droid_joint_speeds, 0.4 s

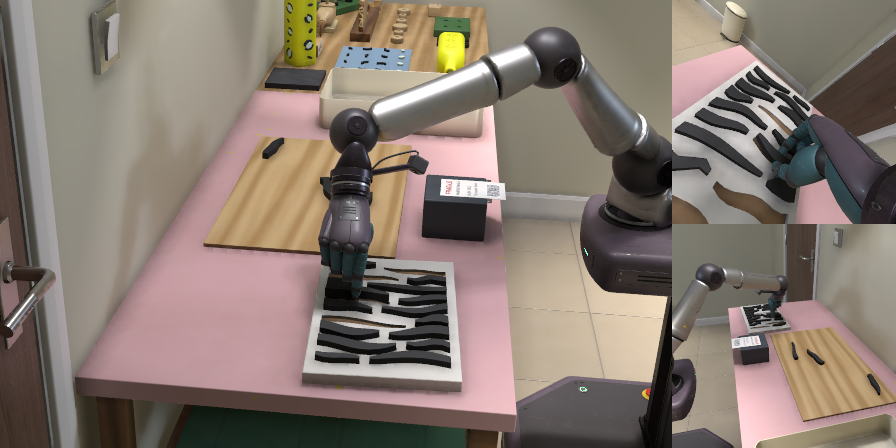R joints -37 48 -11 57 48 63 -79, 548 434 38, -1 2 -100, -4 100 2, 5, tips 17 33 125, 16 59 125, 6 46 63, -10 43 56, -22 42 51. Torso joints 468. Base. Camera 428 1778 774, 10 -90 -42, -99 -12 2

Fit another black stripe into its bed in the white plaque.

[-0.04, 0.03, -0.07, 0.02, 0.08, -0.01, -0.05, 1.00, -0.002, 0.000, 0.000, 0.000, 0.000, 0.000, 0.000, 0.000, 0.000, 0.000, 0.000, 0.000, 0.000, 0.000, 0.000, 0.000, 0.000, 0.000, 0.000]
